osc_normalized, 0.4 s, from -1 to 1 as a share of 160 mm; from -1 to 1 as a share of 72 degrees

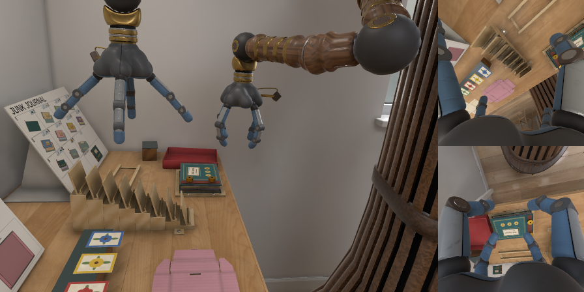R 407 -143 165, 0 0 -100, 61 79 0, 99, tips 0 -60 179, 60 0 179, 0 59 179, -59 0 179. L 647 144 255, 0 0 -100, 33 -94 0, 195, tips 0 110 179, 146 0 157, 0 -110 179, -146 0 158. Base. Camera 318 795 434, 15 -94 -30, -98 -18 6

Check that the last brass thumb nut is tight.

done
